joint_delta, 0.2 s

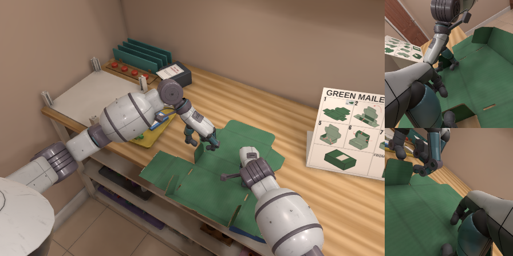R joints 82 39 -69 96 37 -48 36, 825 -68 808, 17 8 -98, 88 44 19, 30, tips 26 21 132, 25 88 135, 8 54 93. L joints 76 29 -40 82 78 -81 -48, 797 104 868, 1 -3 -100, -17 99 -3, 19, tips 24 -31 133, 26 -86 134, 8 -54 92. Torso joints 438. Base. Camera 156 -316 1770, 56 40 -72, 55 -84 -4

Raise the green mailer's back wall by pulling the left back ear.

R488499501499480510512504t505494500i500500500m500500499 L532493467467479456482499t500498499i500502500m500500500 B500500500
